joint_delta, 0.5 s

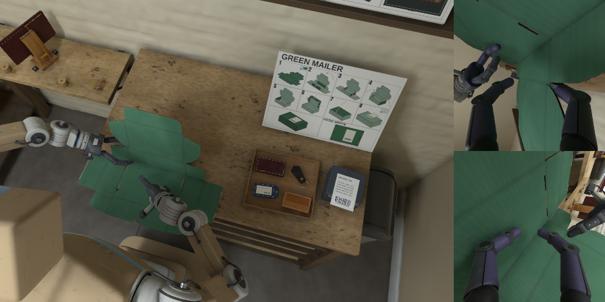R joints 14 20 -47 103 -31 -38 27, 360 8 892, 40 65 -64, 26 59 77, 27, tips 0 -22 146, 0 22 146. L joints 61 40 -95 81 -16 24 -17, 437 93 934, 16 -86 -49, 87 35 -34, 52, tips 0 34 146, 0 -35 146. Torso joints 604. Base. Camera 69 -373 2073, 38 12 -92, 29 -96 0

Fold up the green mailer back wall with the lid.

R497500497490508505490521t500479503i500500500 L507493441498541510297486t500496499i500500500 B500500500
